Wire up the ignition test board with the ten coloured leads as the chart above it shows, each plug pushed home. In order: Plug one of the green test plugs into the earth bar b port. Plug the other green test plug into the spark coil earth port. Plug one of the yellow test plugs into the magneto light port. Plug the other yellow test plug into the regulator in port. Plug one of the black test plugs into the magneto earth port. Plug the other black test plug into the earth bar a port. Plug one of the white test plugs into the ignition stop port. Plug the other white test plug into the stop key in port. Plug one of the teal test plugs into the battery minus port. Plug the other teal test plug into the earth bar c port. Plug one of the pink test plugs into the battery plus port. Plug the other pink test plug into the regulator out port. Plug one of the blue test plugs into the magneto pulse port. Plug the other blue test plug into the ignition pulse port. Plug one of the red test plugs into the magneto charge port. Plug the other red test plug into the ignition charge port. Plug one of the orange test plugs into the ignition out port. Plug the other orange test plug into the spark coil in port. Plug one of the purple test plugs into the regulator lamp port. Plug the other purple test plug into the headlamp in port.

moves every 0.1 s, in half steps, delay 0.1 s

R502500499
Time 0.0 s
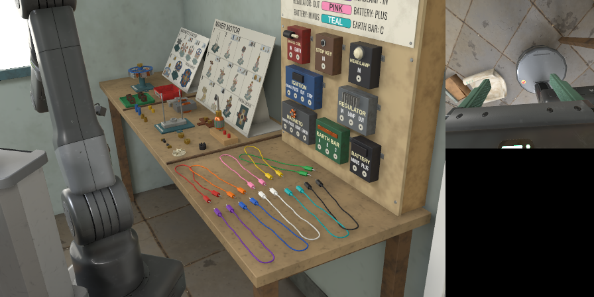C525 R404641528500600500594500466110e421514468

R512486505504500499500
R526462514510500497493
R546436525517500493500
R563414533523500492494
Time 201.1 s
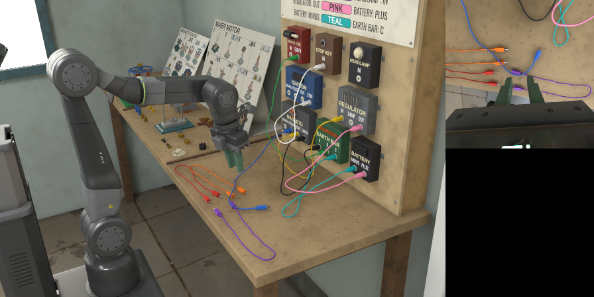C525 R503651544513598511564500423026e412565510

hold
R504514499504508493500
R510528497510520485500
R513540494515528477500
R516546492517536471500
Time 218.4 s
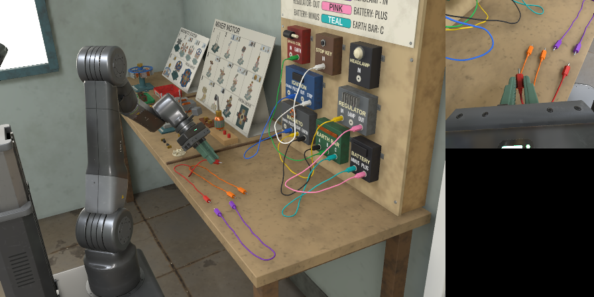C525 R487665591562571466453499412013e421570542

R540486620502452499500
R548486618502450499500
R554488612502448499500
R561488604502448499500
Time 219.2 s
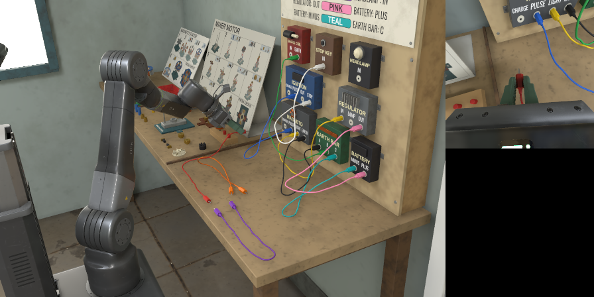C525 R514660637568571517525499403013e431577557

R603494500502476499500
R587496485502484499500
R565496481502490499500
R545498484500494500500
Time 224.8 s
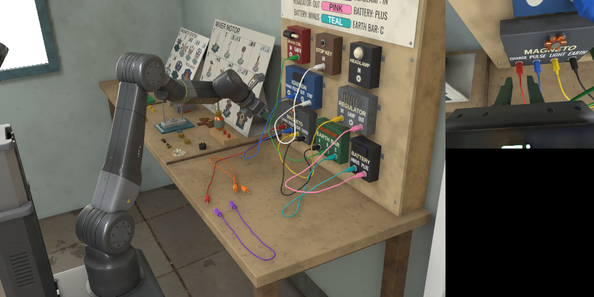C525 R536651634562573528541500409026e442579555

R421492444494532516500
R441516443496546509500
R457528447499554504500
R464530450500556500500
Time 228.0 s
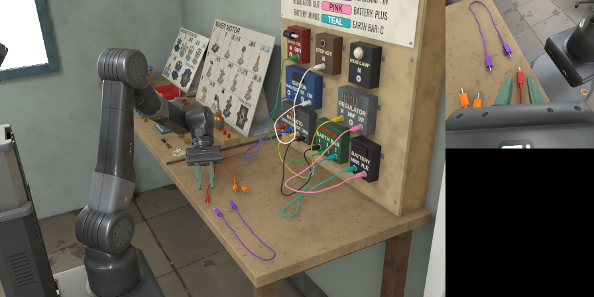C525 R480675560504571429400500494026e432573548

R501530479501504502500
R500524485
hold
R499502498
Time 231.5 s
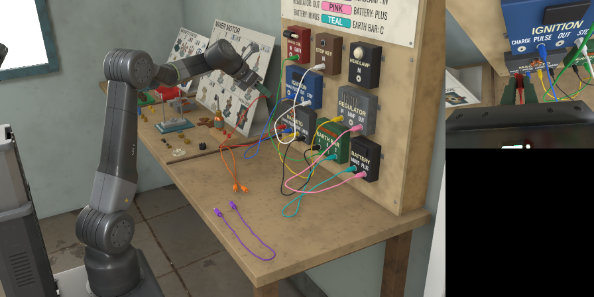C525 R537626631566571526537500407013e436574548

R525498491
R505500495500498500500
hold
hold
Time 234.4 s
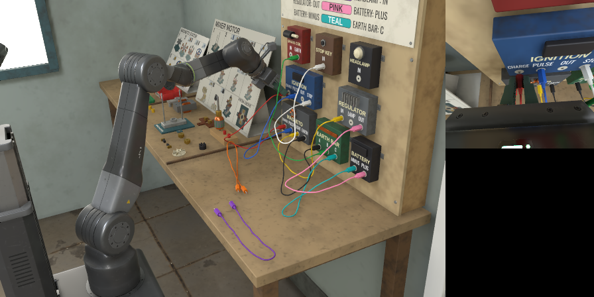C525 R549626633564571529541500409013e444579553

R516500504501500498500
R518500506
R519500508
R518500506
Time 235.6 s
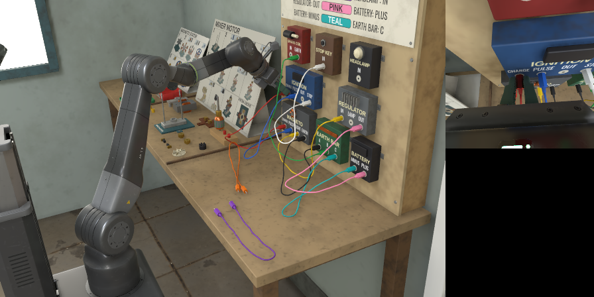C525 R550626634564571529542500409013e446580554

R499498496
hold
hold
hold
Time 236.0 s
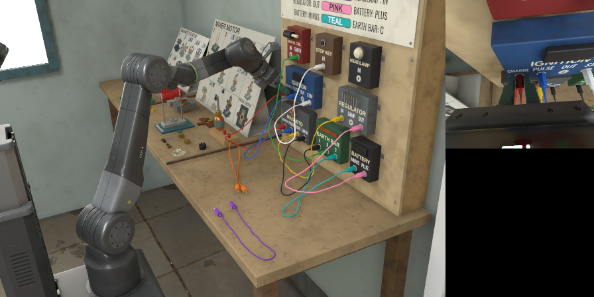C525 R550626633564571529542500409027e446579554

hold
R497496497
R488490493
R474482486
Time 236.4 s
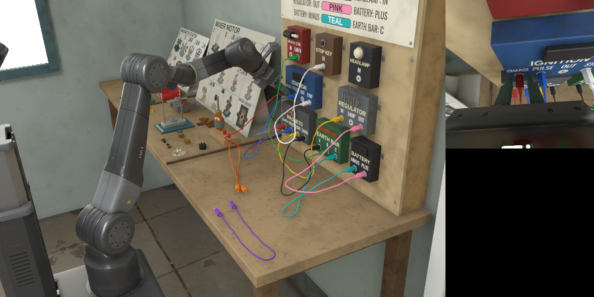C525 R550626633564571529542500409026e445579553

R453472477498500501500
R436466469499500502500
R417464460498500507500
R402468451495500512500
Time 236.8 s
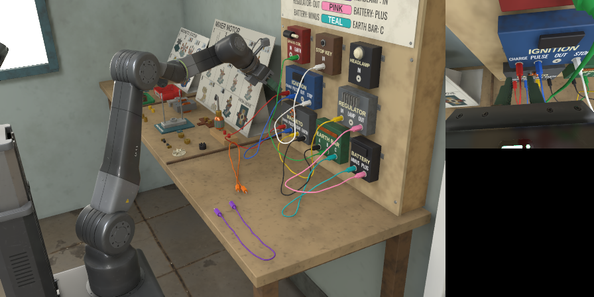C525 R540620629564572529542500409026e438574547

R396480445494506516500
R401498439494514518500
R421526436494528516500
R443550434495542514500
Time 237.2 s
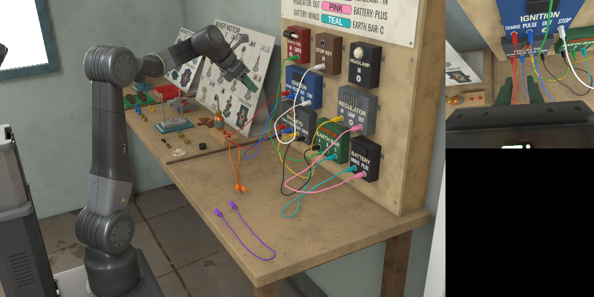C525 R519616618557579523537501407026e426568534

R465564439497550511500
R479568445498550509500
R487572450498550507500
R491572451500550506500
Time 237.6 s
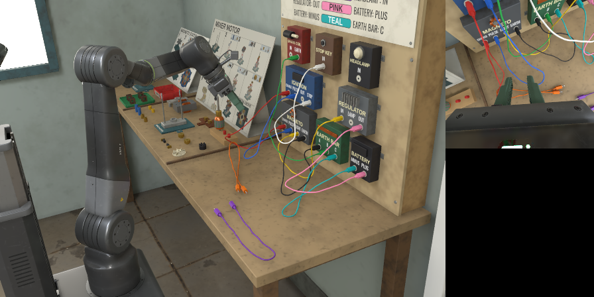C525 R510629605555584502503500400026e423567531

R493568450502550506500
R494566446502550506500
R490564439502550506500
R488560433504550507500
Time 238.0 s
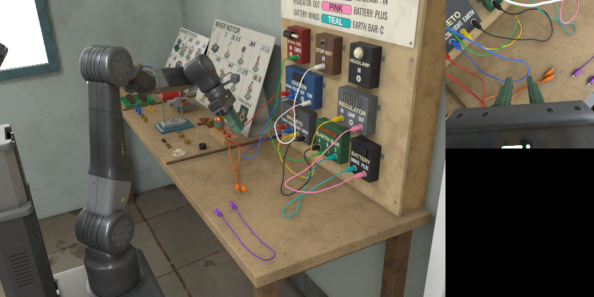C525 R508645594548586483466500406026e426568535

R489556426504550507500
R488552423504548507500
R487544427506542507500
R488534433506536507500
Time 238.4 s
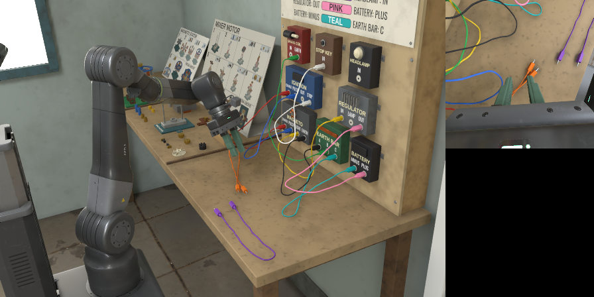C525 R506658578534589470433500425026e428569535

R491522444505528505500
R493514458503520503500
R496506478502510501500
R498502494
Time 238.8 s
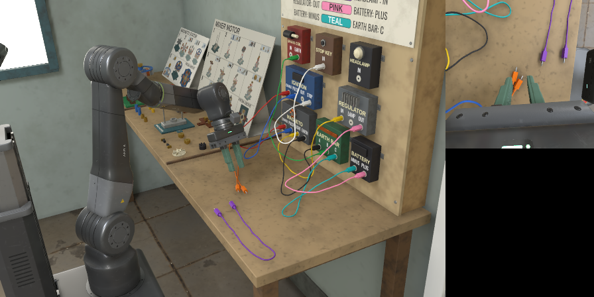C525 R504664566524591467419500442026e429568532

hold
hold
R501502504495506497500
R500508508488516493500
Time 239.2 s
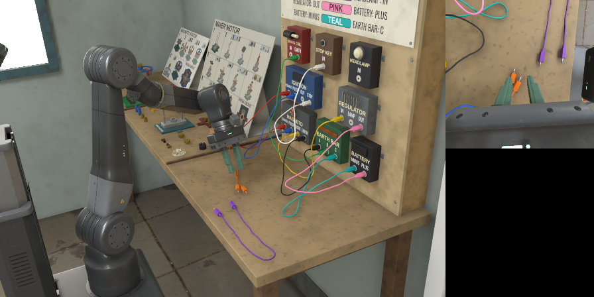C525 R504664565523591467418500443026e429568531

R500516515483524490500
R499520519479528489500
R499524519476530488500
R499526519475530490500
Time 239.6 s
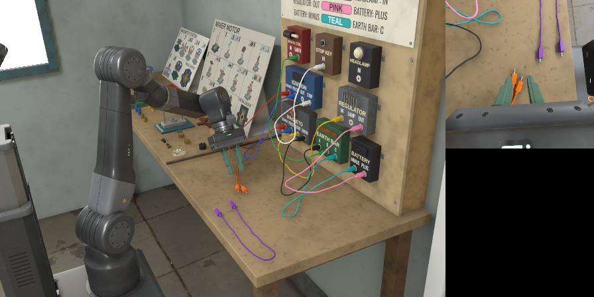C525 R504667569522585452410500457026e434571541

R500526516478526494500
R500524515482522494500
R499520511486518495500
R498514507491512498500
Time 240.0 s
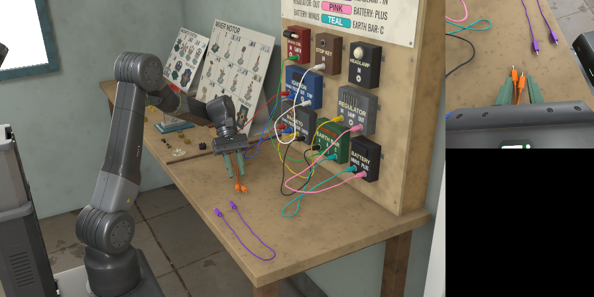C525 R504673573516574435403500476026e442579556

R499506502496506499500
hold
hold
hold
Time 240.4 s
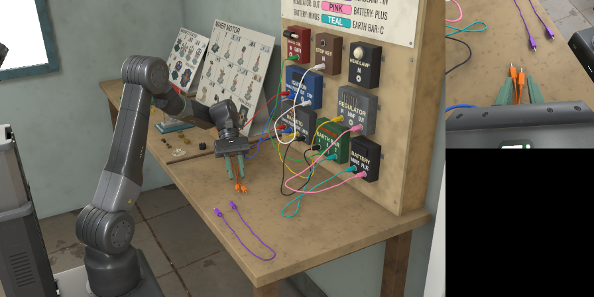C525 R504675574513571430402500482026e444582560

hold
R497508488
R494518479
R492518479
R494514487
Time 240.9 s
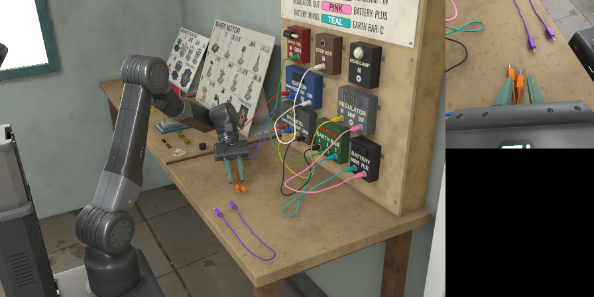C525 R503678571513571430402500482026e444582559

R492506492
R486502495
R482500496
R484500496
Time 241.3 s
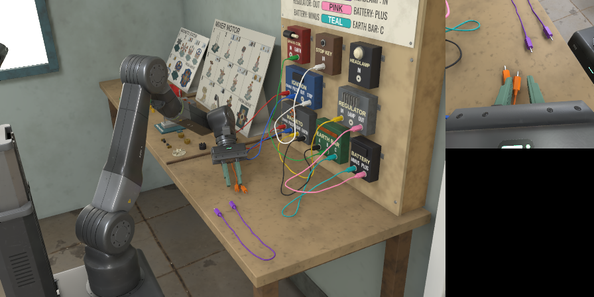C525 R501679570513571430402500482027e443581559

R491506496500502500500
R495510497
R498510499
R498508499501500502473
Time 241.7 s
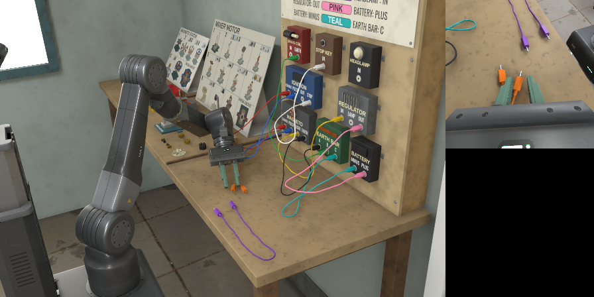C525 R499680570512571430401500483026e443581559

R499504498
hold
hold
hold
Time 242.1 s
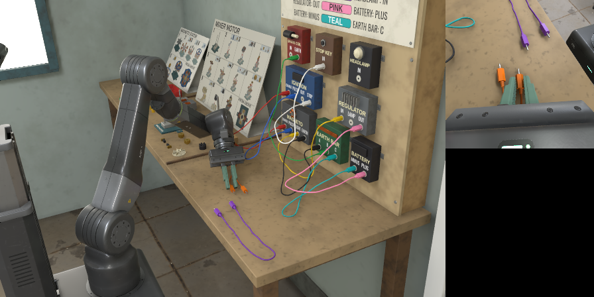C525 R499681570512571430402499483014e443582560

hold
hold
hold
R498480499513498501500
R496458501524496504500
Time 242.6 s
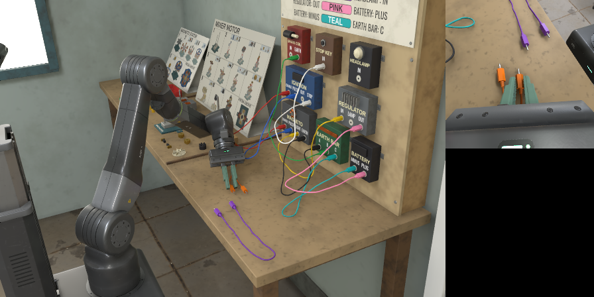C525 R499681570512571430401499483014e443582560

R492428502531486506500
R495410503533476508500
R506412509522464506500
R523426515509454504500
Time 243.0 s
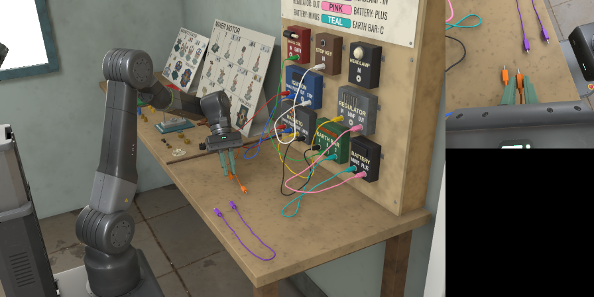C525 R498667571515584448404500472014e434572544

R530436521500450500500
R532442520498450499500
R535446522498450499500
R537448523497450497500
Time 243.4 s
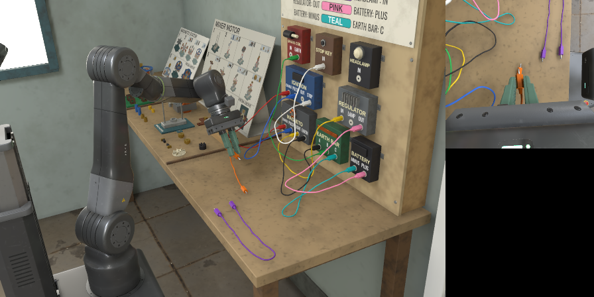C525 R504653575530586459420500440014e429569536

R539450523497450495500
R540452525497450495500
R540454527498450494500
R543454528498450492500
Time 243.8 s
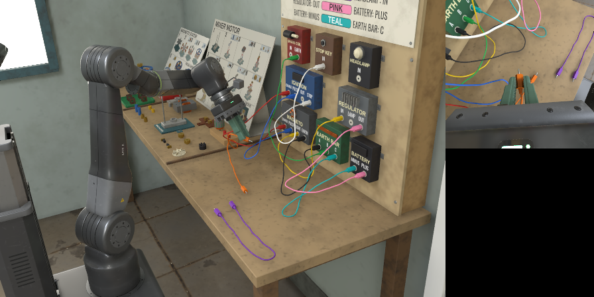C525 R513642580546584472448499414014e426568532

R546456531497450490500
R549460535497450490500
R556464539499450490500
R564468545501452487500
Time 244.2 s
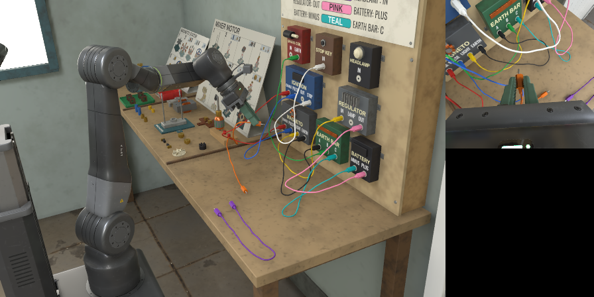C525 R523632588558581490484499401014e426567529

R572476553502452483500
R578482560502454483500
R574488561503458487500
R563492558504464491500
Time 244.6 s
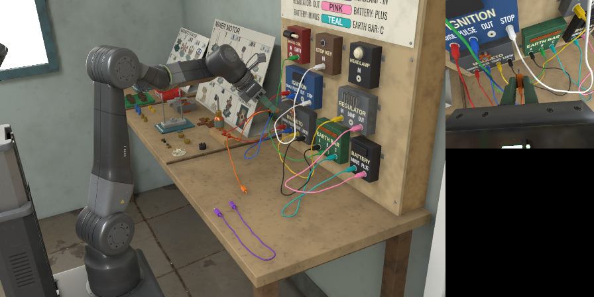C525 R539627599566574513520499402014e431569533

R545494546503472495500
R530496534501482498500
R514498515502490499500
R503498503
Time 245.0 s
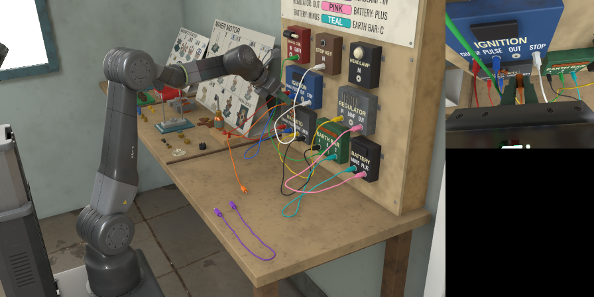C525 R550626610565571528541499409014e439572539

hold
hold
hold
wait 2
R495498497
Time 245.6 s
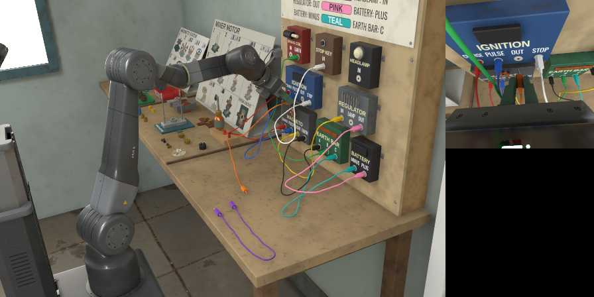C525 R550626610564571530542500409014e439572539

hold
R498498499
hold
hold
R502498499
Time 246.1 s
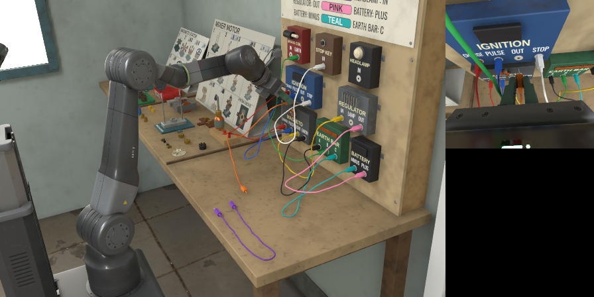C525 R550626610564571530542500409014e439572539

R504498501500502500500
R509498502
R509498502
R509498502500502500500
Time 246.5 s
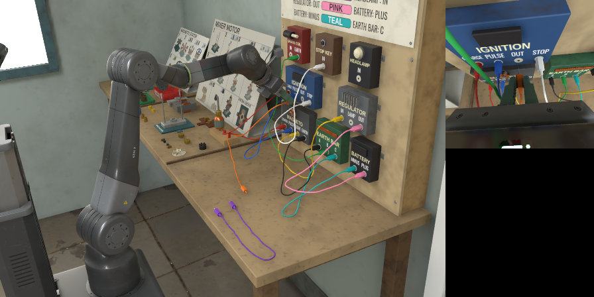C525 R552626611564571529542500409014e440572540

R509496502
R507496504
R507498504
R509498504
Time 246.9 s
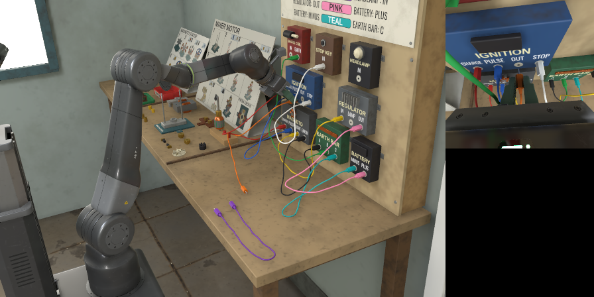C525 R554626612564571529541500409014e442573541

R509498502
R509498502
R509496502
R509498504
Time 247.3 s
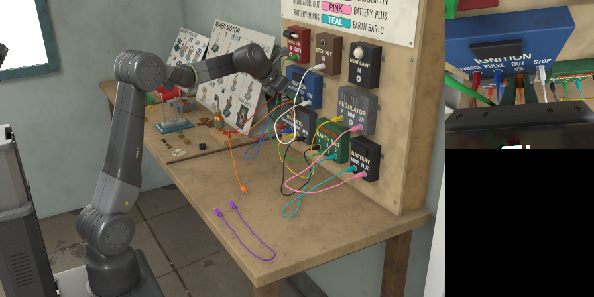C525 R556626613564571529541500409014e444574543

R509498504499500498500
R512498505
R516500506501500498500
R516500506
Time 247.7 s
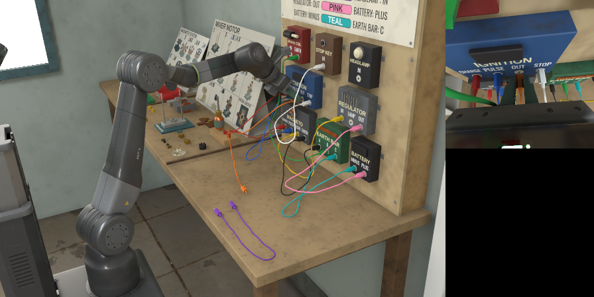C525 R557626614564571528540499408014e445575544

R519500508503500495500
R521500511
R526500512
R528500513
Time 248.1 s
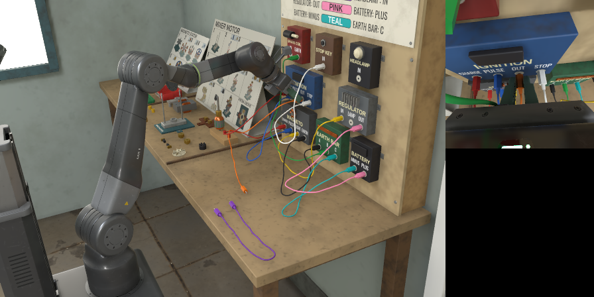C525 R558625614564572527540499408014e446576545

R526500512
hold
R504504501500500500500
R505502503501500498500
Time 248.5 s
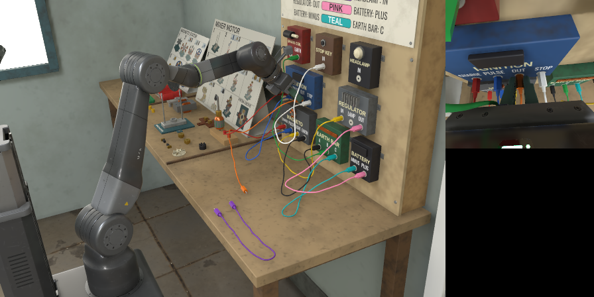C525 R559626614564572527540499408014e447577546

hold
hold
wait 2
R509498504505500495500
R512496505507498494500
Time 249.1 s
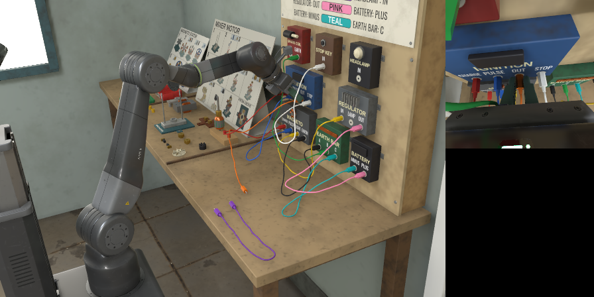C525 R559626614564572528540499408014e447576545

R514496505
R516494506503500495500
hold
hold
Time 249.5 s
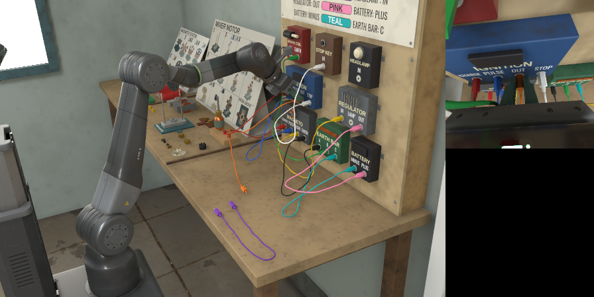C525 R559626614564571528540500409014e447576545

R509496504
R502496501
R499496498
R498496499503500495513
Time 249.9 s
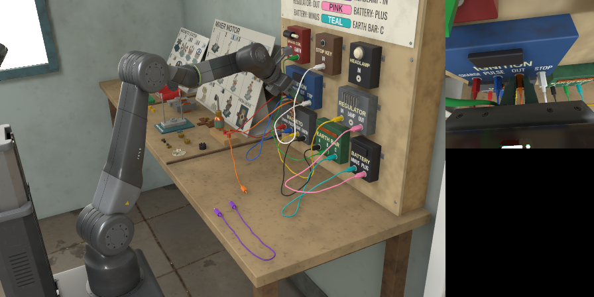C525 R559626614565570529541500409014e446576544

hold
hold
hold
hold
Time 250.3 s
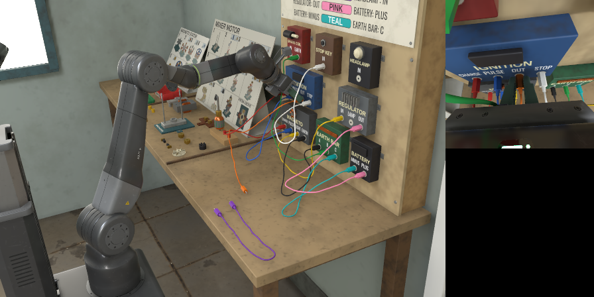C525 R559626614566569529541500409014e446575544

hold
R497496495
R487490491
R474482486501500502500
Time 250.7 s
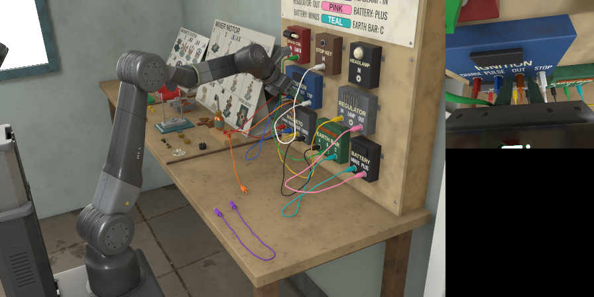C525 R558625614566569530541500409027e445575544

R453474477499498502500
R434466468497498505500
R413462459496498507500
R400468452495500512500
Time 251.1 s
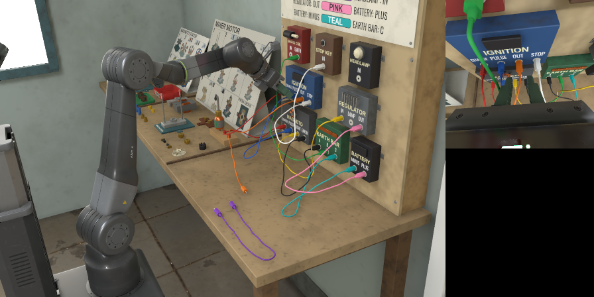C525 R546619609564571529542500409027e438571537

R395484447495506514500
R397504447495516514500
R414536448497532511500
R436564453498544507500
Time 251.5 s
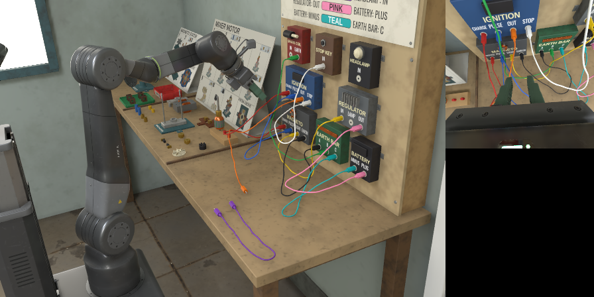C525 R524617598560577522534501406027e423566524

R459578461499550502500
R471582468499552498500
R480584472499552498500
R483582475499552496500
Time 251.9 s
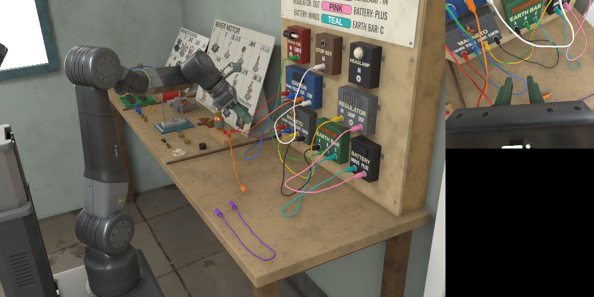C525 R515634590563578498497500400027e420566523

R483580474499552496500
R480578472498552494500
R481574468498552494500
R481568468498552494500
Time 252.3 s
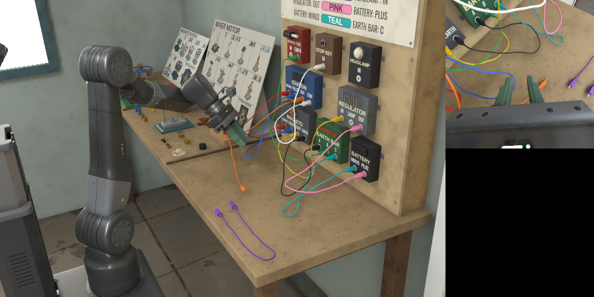C525 R512652584560575473458500409027e425568533

R478560464496550493500
R479554460494548491500
R485552460494544493500
R493550465495538497500
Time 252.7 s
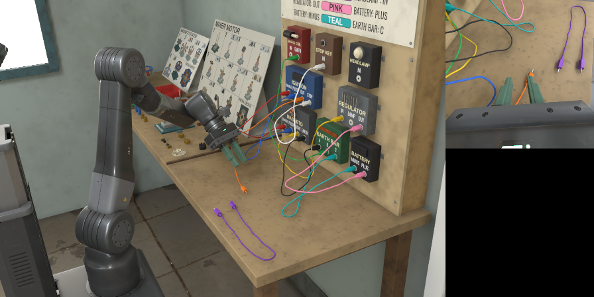C525 R507665576550570449428501431027e431572545

R499544473498530499500
R501534481500520500500
R502518491500510500500
hold
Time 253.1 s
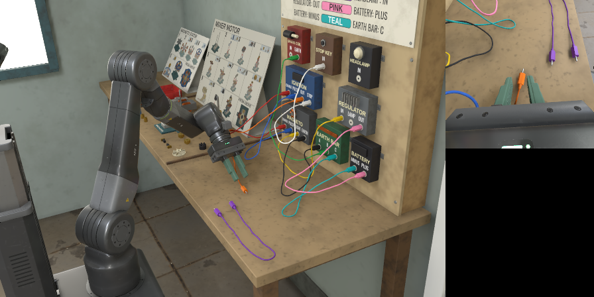C525 R507674571539569439416501446027e437576553

hold
hold
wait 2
R501498496
hold
